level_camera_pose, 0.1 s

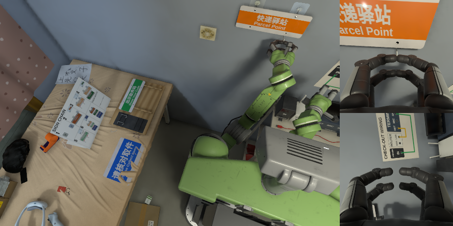R 623 839 470, 64 30 71, -20 96 -22, 11, tips 18 -14 130, 18 13 130, -18 13 131, -18 -13 131. L 461 765 690, 30 23 93, 95 -1 -30, 0, tips 18 7 131, 18 -6 131, -18 -6 130, -18 6 130. Base. Camera 1416, -6 90 43, 100 7 0
R656710367564530571480596478011t500500500i500500500m500500500r500500500 L615691423530523593595499470000t500500500i500500500m500500500r500500500 B500500500

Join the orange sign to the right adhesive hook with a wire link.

Rr500501500 L615692423530517594595498470000t500496498i500507496m500508496r500492496
